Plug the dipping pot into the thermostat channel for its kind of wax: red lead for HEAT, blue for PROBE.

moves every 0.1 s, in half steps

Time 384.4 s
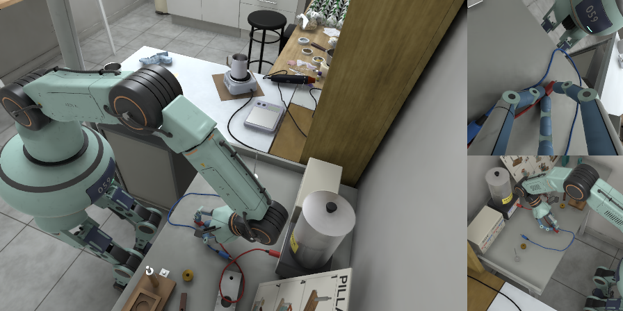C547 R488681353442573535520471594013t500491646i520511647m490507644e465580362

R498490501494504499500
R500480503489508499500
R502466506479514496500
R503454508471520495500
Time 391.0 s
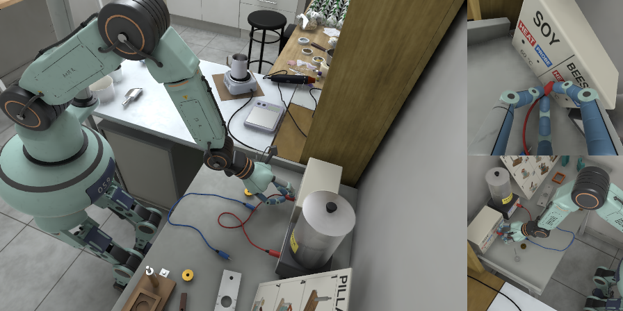C547 R546673376578562492503483401014t500490646i520511647m489505645e459556386

R511500494498502491500m506499497
R512500493495504481500
R516500491493504478500
R517500489492504476500
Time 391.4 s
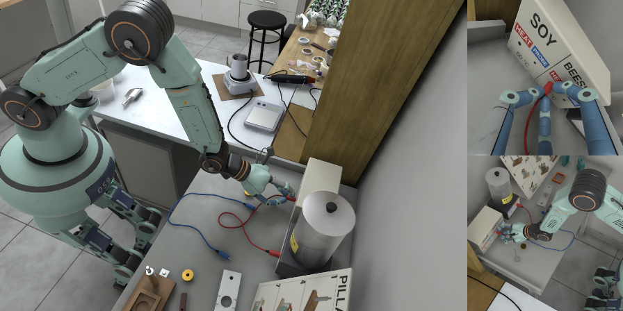C547 R547673375584552488499480402014t500490646i520511647m489506644e461559386

R516500491494504482500
hold
hold
R504502499
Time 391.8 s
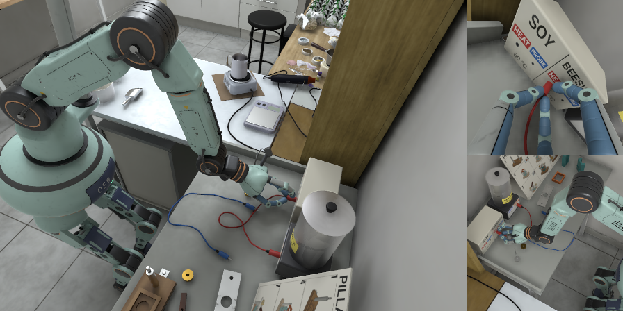C547 R547673375587548487497478402014t500490646i520511647m489505644e463561386

R495504506
R494504505
Rm505496497
hold
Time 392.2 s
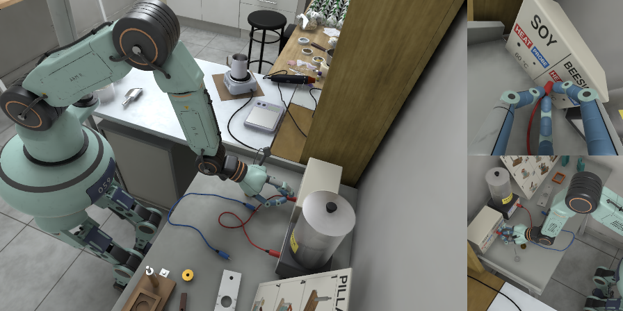C547 R547673375587547486496478402013t500491646i520511647m491507644e463562387

Rm503495498
Rt500493501i494496500m495500503
R491492502498500501500t500492501
R483482501496500505500t500492501m494501503
R472470499493502510500t500497500m497501501
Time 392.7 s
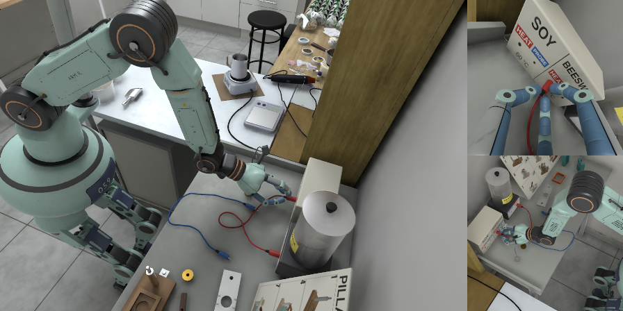C547 R545671375586548485496477403016t500484647i515508647m487507647e462559387

R453466498491502514500t500501500m500501500
R430476501491502517500m501500500
R416492502489504519500
R411508502488504517500
